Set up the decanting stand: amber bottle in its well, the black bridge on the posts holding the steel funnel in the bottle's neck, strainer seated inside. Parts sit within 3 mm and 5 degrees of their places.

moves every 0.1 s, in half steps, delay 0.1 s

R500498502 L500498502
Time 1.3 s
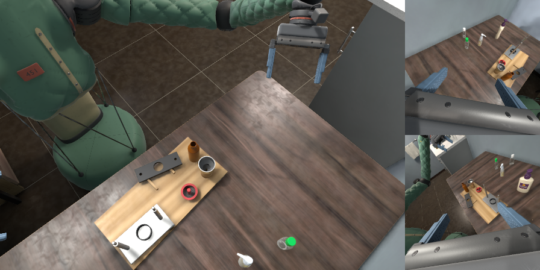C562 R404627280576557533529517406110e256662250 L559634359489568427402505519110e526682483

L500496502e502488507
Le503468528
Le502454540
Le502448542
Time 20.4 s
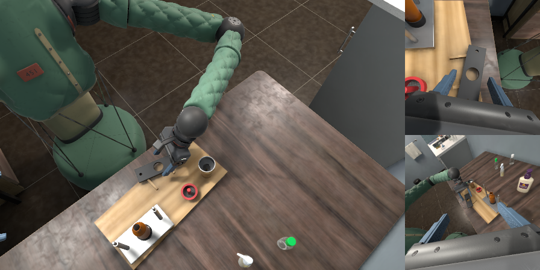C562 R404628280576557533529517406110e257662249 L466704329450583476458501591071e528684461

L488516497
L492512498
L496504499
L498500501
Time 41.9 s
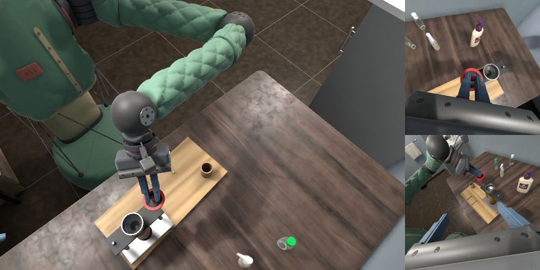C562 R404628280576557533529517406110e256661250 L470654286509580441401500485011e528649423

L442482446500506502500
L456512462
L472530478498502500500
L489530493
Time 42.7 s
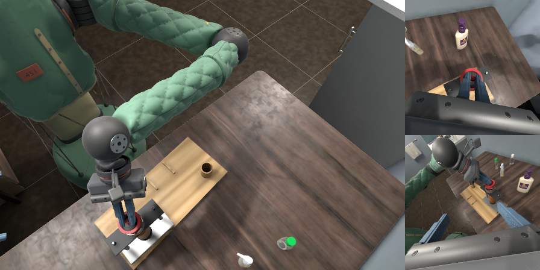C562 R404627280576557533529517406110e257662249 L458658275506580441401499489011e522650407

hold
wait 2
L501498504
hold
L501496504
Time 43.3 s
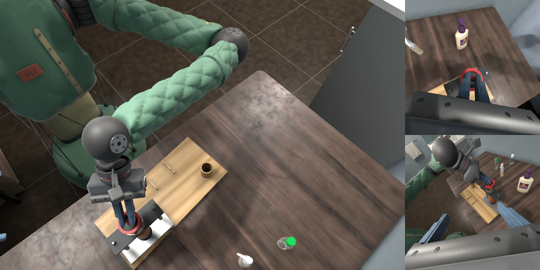C562 R404628280576557533529517406110e257662249 L458658275506580441401500489011e522650407

hold
hold
hold
L497504503
L495510503500502498500
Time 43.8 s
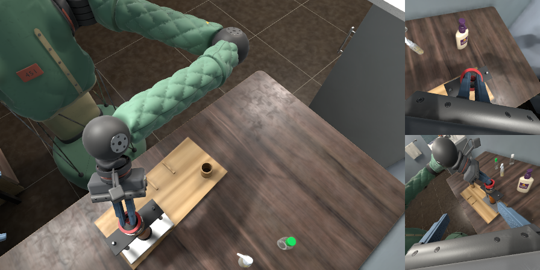C562 R404628280576557533529517406110e257662249 L458657276506580441401500489011e522650408

L497514503
L500516502
L501516502
L500516502
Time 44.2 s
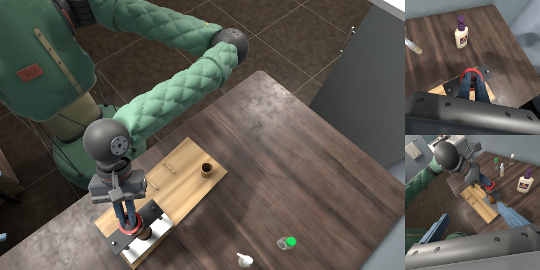C562 R404628280576557533529517406110e257662249 L457661276507580441401500490011e522651408

L499512504
L499508504
L500504502
L500502502
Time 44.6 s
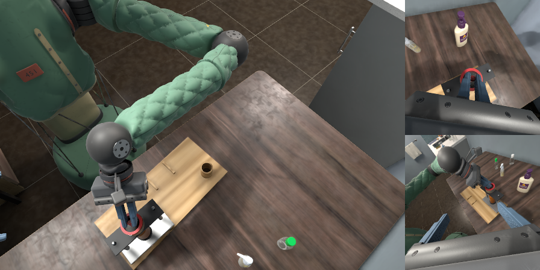C562 R404628280576557533529517406110e257662249 L457664276507581441401500490011e522653408

hold
hold
L501498502502500500524
hold
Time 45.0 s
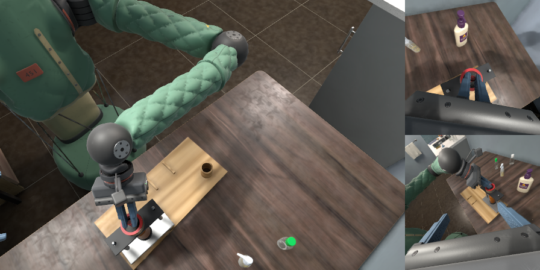C562 R404628280576557533529517406110e257662249 L457665276506580441401500490011e522654408

L500498502
hold
L499490506
L499478510
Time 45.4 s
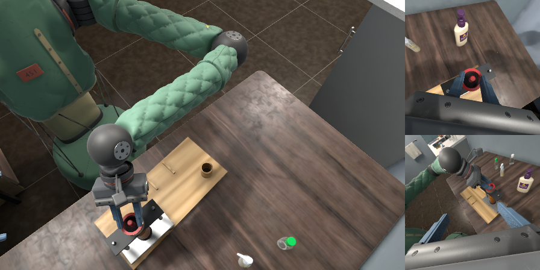C562 R404628280576557533529517406110e257662249 L457665275506581442401500490035e522654408

L498460522498500500540
L494440538500500500540
L494426556500500500540e509462521
L492420572500500500537e512456534
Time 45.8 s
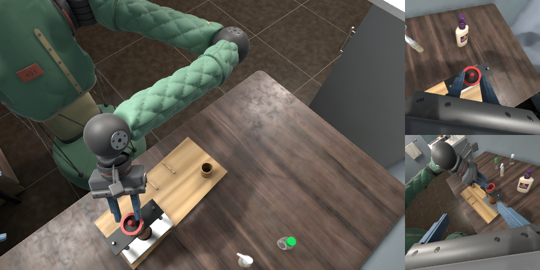C562 R404628280576557533529517406110e257662249 L457658280506581441401500490043e523650410

Re507508498 L493428577
L492442572
L492456554
L494476538
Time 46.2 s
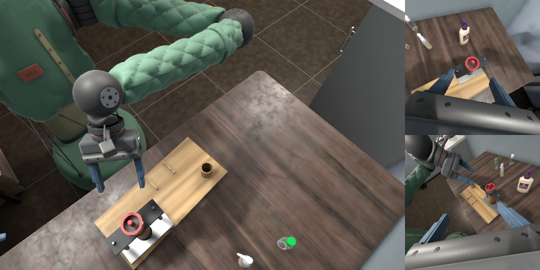C562 R404627280576557533529517406110e257662249 L455643294507581441401500489080e526640419

L499484520
L499494510
hold
hold
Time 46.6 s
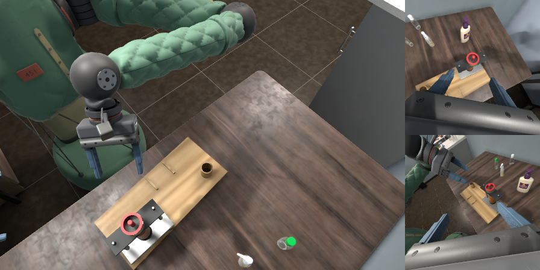C562 R404628280576557533529517406110e257662249 L455640299506581441401500490080e527639422

hold
hold
L497498503
hold
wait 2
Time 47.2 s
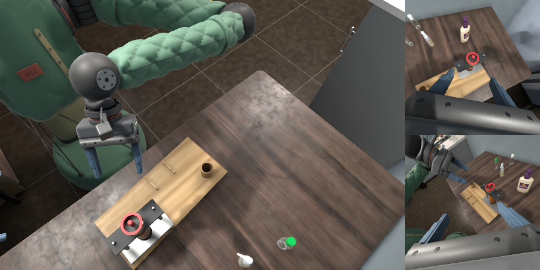C562 R404628280576557533529517406110e257662249 L455640299506581442401500490080e527639421

hold
hold
hold
hold
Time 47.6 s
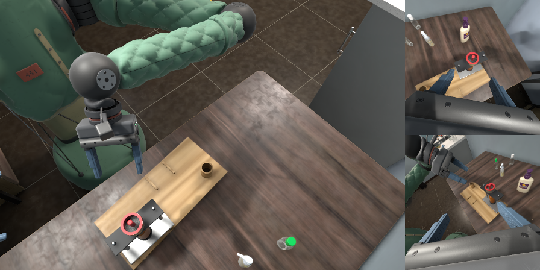C562 R404628280576557533529517406110e257662249 L455640299506581442401500490080e527639421

hold
hold
hold
hold
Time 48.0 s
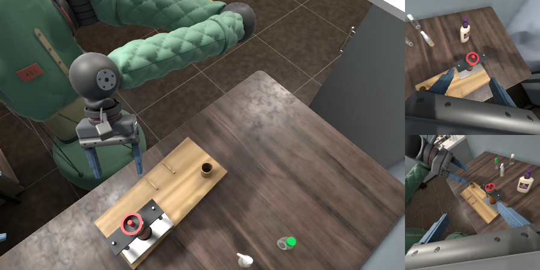C562 R404628280576557533529517406110e257662249 L455640299506581442401500490080e527639421

done
